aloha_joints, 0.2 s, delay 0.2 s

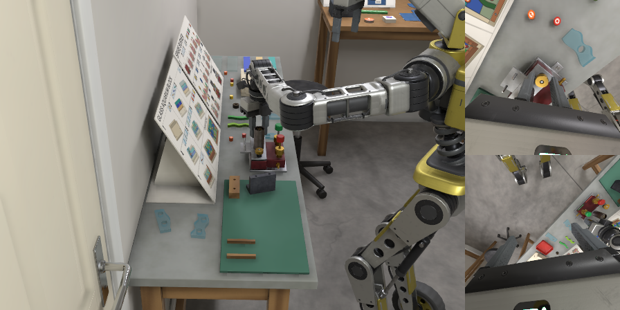R joints 132 7 -91 84 -49 98 -101, 339 36 363, 0 0 -100, 0 100 0, 110. L joints 80 53 -83 93 84 -89 -164, 476 278 73, 0 0 -100, -41 -91 0, 32. Torso joints 417. Camera -366 1484 889, 53 -67 -52, -78 -62 1
[1.395, 0.922, -1.452, 1.624, 1.468, -1.557, -2.871, 0.29, 2.306, 0.126, -1.596, 1.468, -0.849, 1.703, -1.758, 1.00, 0.417]

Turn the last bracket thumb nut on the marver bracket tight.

[1.363, 0.923, -1.408, 1.627, 1.450, -1.573, -2.181, 0.29, 2.306, 0.126, -1.596, 1.468, -0.849, 1.703, -1.758, 1.00, 0.417]
